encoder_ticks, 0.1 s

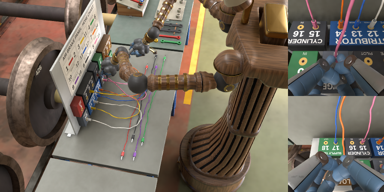R joints 50 102 -117 122 45 -55 47, 722 -231 203, 57 0 -82, 58 71 41, 0, tips 0 28 135, -29 2 100, 0 28 179, -27 0 179. L joints 18 92 -108 85 57 -62 36, 878 0 206, 57 0 -82, -58 71 -40, 0, tips 0 -27 133, -29 -1 101, 4 -11 175, -10 6 179. Torso joints 440. Base. Camera 222 1337 1705, 17 -62 -77, -98 -22 -4
2615,3204,718,3431,2559,1420,2585,0,0,28,135,-29,2,100,0,28,179,-27,0,179,2256,3092,814,3019,2697,1347,2459,0,0,-27,133,-29,-1,101,4,-11,175,-10,6,179,440,0,0,2048

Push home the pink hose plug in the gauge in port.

2615,3203,717,3429,2559,1421,2584,0,0,35,122,-25,0,114,0,28,179,-27,0,179,2250,3093,806,3003,2696,1359,2458,0,0,-34,120,-25,0,113,-3,0,170,-10,-4,178,440,0,0,2048
